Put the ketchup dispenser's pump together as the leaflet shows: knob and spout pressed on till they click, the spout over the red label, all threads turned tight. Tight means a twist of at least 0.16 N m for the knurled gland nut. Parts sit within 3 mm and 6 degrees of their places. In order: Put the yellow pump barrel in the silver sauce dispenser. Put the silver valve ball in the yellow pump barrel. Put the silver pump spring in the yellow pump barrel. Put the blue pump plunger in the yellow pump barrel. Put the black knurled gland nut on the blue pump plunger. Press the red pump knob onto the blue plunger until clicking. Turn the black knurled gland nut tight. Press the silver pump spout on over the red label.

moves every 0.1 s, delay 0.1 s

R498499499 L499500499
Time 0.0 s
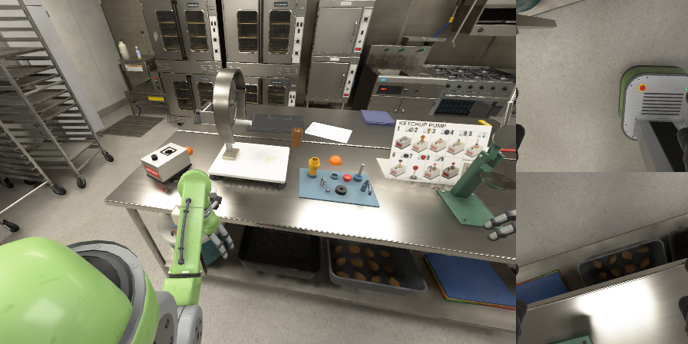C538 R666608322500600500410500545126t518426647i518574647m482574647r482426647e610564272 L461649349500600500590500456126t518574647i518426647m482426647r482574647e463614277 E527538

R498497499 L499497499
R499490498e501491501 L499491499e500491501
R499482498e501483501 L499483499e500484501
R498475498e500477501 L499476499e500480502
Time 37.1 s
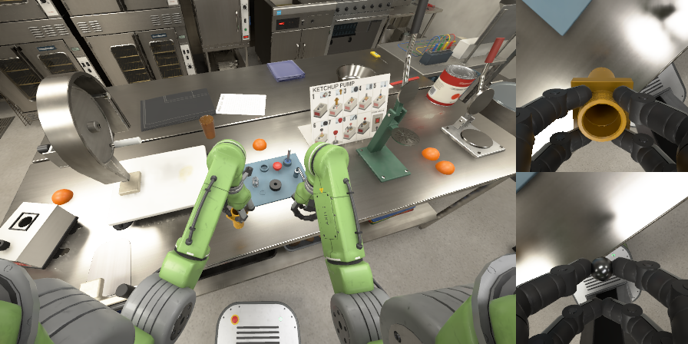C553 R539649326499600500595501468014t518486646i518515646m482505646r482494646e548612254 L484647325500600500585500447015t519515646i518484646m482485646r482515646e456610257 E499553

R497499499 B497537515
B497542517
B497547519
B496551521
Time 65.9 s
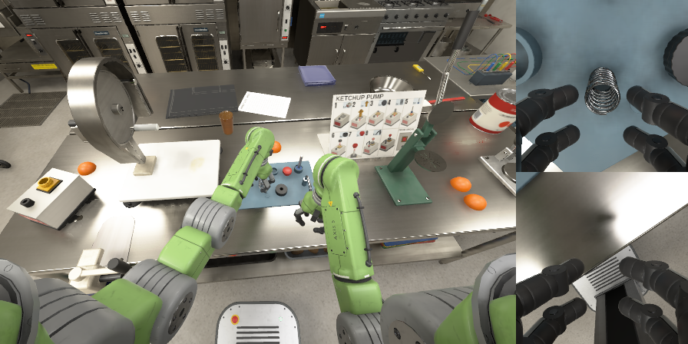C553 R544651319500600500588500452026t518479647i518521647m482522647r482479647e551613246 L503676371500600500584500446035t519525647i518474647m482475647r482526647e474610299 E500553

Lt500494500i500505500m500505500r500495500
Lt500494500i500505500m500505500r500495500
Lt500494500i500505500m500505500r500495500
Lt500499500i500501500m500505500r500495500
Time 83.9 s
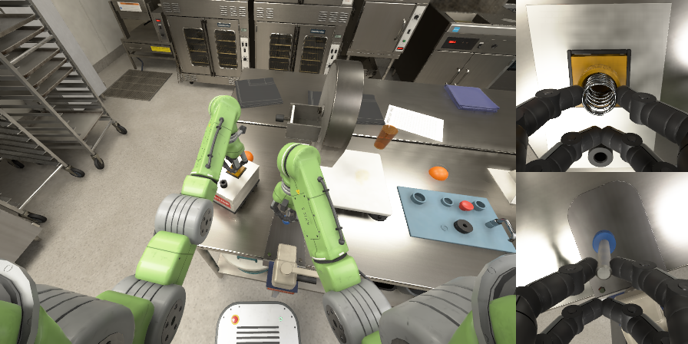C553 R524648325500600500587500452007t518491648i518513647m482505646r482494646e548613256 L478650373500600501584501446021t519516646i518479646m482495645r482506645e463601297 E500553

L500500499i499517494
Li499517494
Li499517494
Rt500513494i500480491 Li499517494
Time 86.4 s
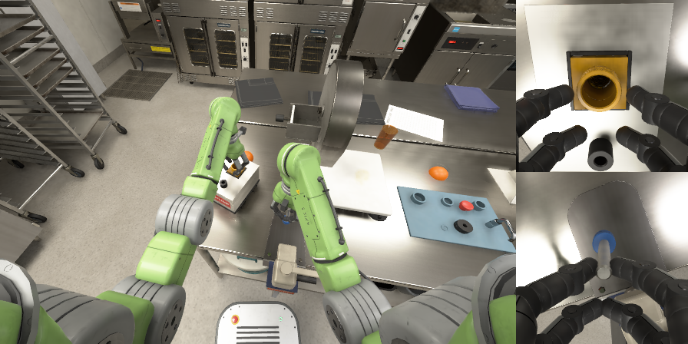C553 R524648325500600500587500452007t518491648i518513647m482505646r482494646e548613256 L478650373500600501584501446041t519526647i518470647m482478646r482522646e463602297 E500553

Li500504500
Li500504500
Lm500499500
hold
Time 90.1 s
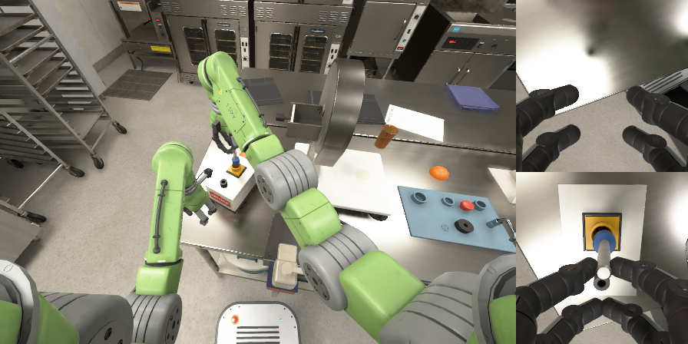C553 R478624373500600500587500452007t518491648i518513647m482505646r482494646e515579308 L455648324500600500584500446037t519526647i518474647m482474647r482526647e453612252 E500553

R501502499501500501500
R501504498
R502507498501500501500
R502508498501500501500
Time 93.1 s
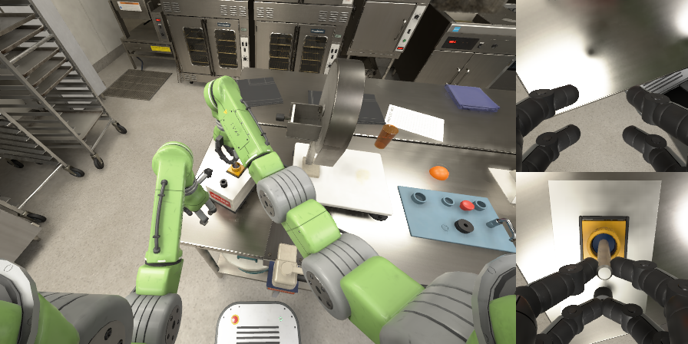C553 R478638373499600501587502452006t518491647i518514647m482505646r482494646e516590306 L455648324500600500584500446037t519526647i518474647m482474647r482526647e453612252 E500553

hold
hold
hold
Rt500507497i500490496m500493497r500507497 Lt500505500i500495500m500494500r500505500
Rt500501500i500499500m500499500r500501500 Lt500509500i500491500m500491500r500509500
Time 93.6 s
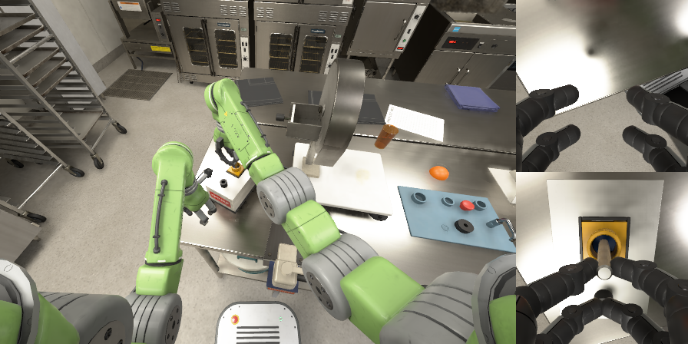C553 R478639373499600501587502452006t518491647i518514647m482505646r482494646e516591306 L455648324500600500584500446037t519526647i518474647m482474647r482526647e453612252 E500553

Rt500499500i500501500m500501500r500499500
Rt500498500i500501500m500501500r500499500
Rt500498499i500502499m500502499r500498499
Rt500498499i500502499m500503499r500497499
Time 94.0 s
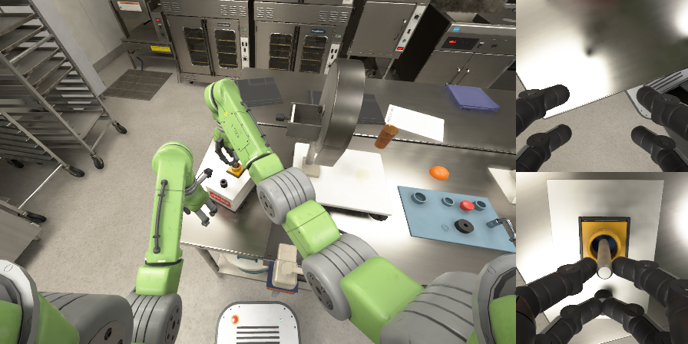C553 R478639373499600501587502452011t518489648i518516648m482507646r482493646e516591306 L455648324500600500584500446053t519535647i518466647m482466647r482534647e453612252 E500553

Rt500492499i500507499m500510500r500491500
Rt500488500i500512500m500515501r500485501
Rt500485500i500515500m500519501r500482501
Ri500510500r500486501
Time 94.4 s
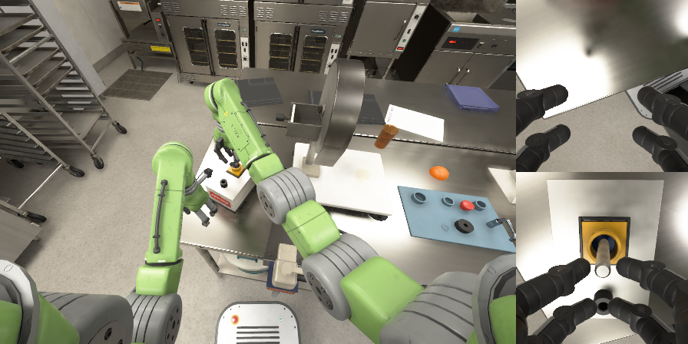C553 R478639373499600501587502452024t518482647i518521647m482515646r482485646e516591306 L455648324500600500584500446054t519535647i518465647m482466647r482535647e453612252 E500553

Ri500503499
Ri500499500
hold
hold
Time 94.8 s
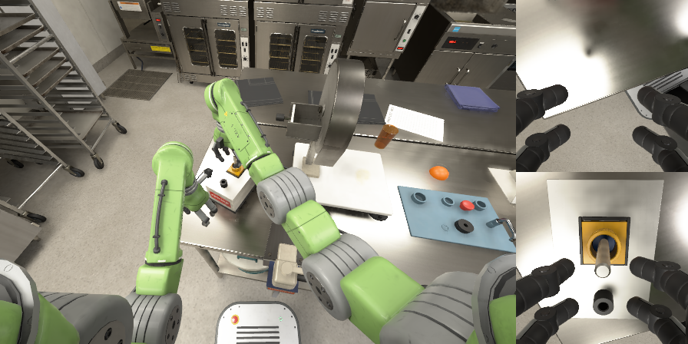C553 R478639373499600501587502452042t518471647i518529647m482529646r482472647e516591306 L455648324500600500584500446054t519535647i518465647m482466647r482535647e453612252 E500553

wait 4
R502497498
R502493498
R503488498
R504483496500501500500
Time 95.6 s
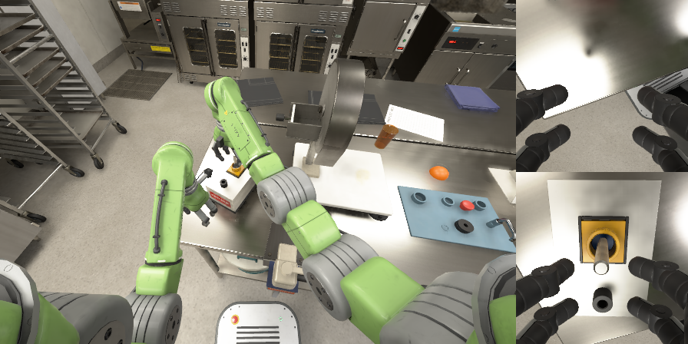C553 R478637373499600501587502452042t518471647i518529647m482529646r482472647e517591306 L455648324500600500584500446054t519535647i518465647m482466647r482535647e453612252 E500553

R509483491500504500500
R517487484500507500500
R526495477499510500500
R533504471499513500500
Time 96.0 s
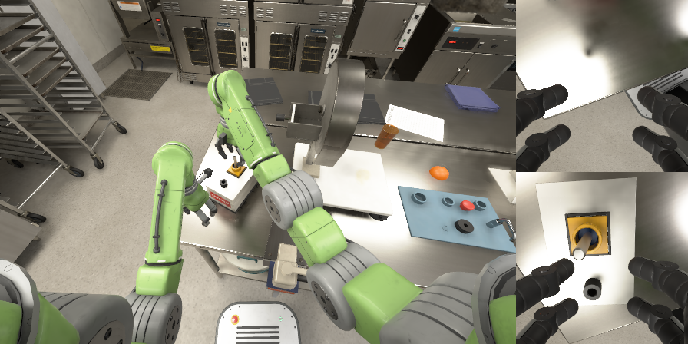C553 R483631368498600502584502445042t518471647i518529647m482529646r482471647e519590303 L455648324500600500584500446054t519535647i518465647m482465647r482535647e454612252 E500553

R538510467499515500500 L504499498
R539512466499515499500 L508499498
R539513466498516499500 L516500497
R539514466498516499500 L524500497500501500500
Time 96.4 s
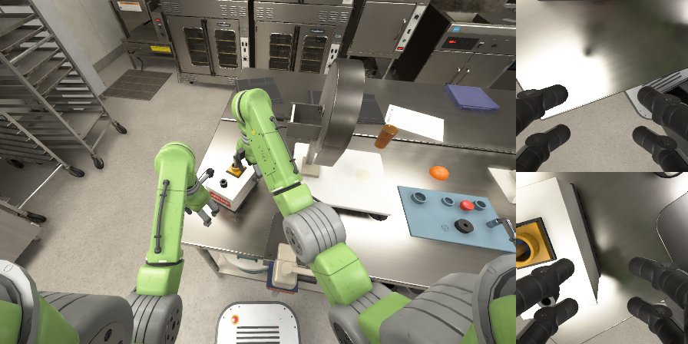C553 R499635355498600502569503428042t518471647i518529647m482529646r482471647e530599290 L457648324500600500584500446054t519535647i518465647m482465647r482535647e453612252 E500553

R539515466498516499500e524507463 L533500496e502499501
R539514466498516499500e523510465 L541500495500502500500
R540514466498516499500e521514465 L541499495
R539515465498515499500e519514464 L536499495
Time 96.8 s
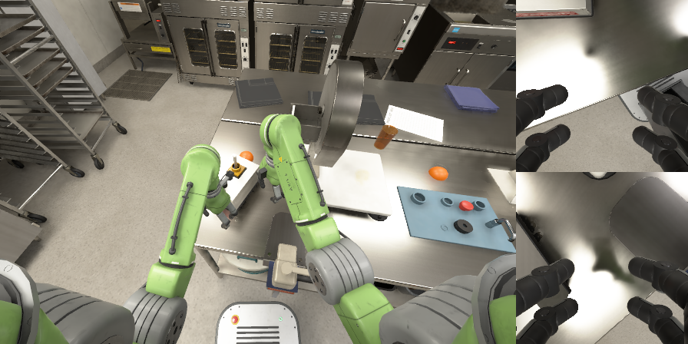C553 R516642341498600502550502413042t518471647i518529647m482529646r482471647e541605274 L473649323499600499583500444054t519535647i518465647m482465647r482535647e455612253 E500553

R538513466498515499500e517511465 L528499496500501499500
R536513468499515499500 L518500497
R531512472499513499500 L510499498
R525510476498510498500
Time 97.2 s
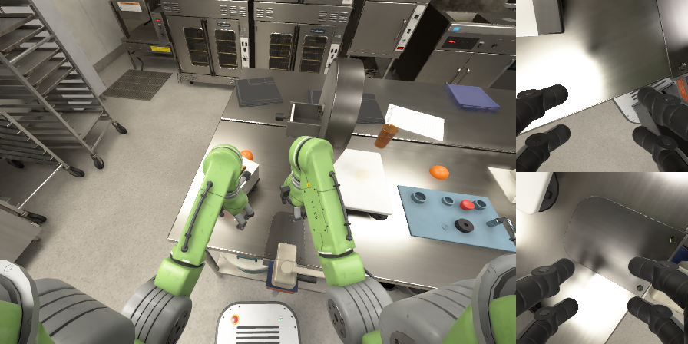C553 R532646327499600502530502404042t518471647i518529647m482529646r482471647e548611258 L483648322500600499582500443054t519535647i518465647m482465647r482535647e456610254 E500553

R518508482498508499500
R512505489499505499500
R507502494499503499500
hold
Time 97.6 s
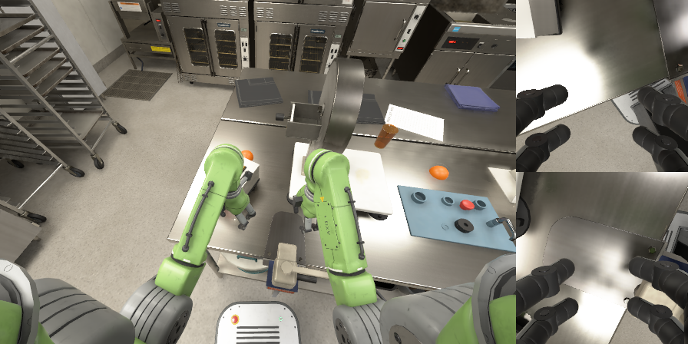C553 R539649321500600500520500402042t518471647i518529647m482529646r482471647e551613250 L484648322500600500582500443054t519535647i518465647m482465647r482535647e457610255 E500553

R500500498
hold
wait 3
R499500500
L499500498
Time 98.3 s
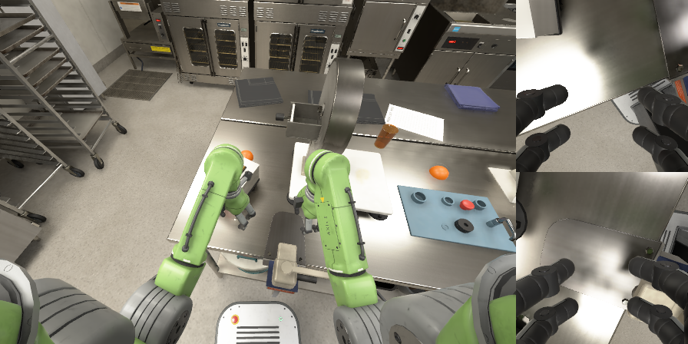C553 R539649320500600500519500402042t518471647i518529647m482529646r482471647e551613249 L484648322500600499582500443054t519535647i518465647m482465647r482535647e457610255 E500553

R499500499
hold
L500499499
hold
B500496499
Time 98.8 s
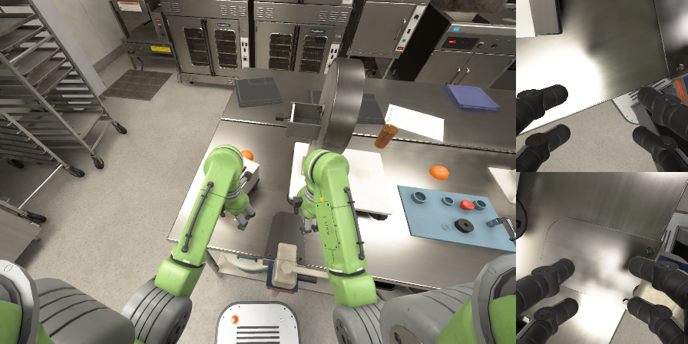C553 R539650320500600500519500402042t518471647i518529647m482529646r482471647e551613249 L484648322500600499582500443054t519535647i518465647m482465647r482535647e457610254 E500553

B499491497
B498484494
B498477492
B498471490
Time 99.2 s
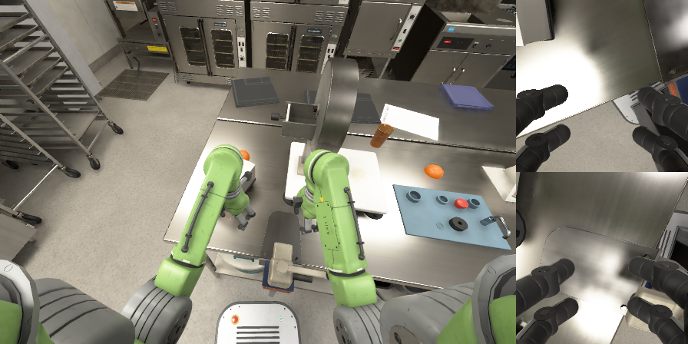C553 R540649320501600499519499402042t518471647i518529647m482529646r482471647e551613249 L484648322501600499582499443054t519535647i518465647m482465647r482535647e457610254 E500553

B497465488
B496460486
B495455484
B495451482
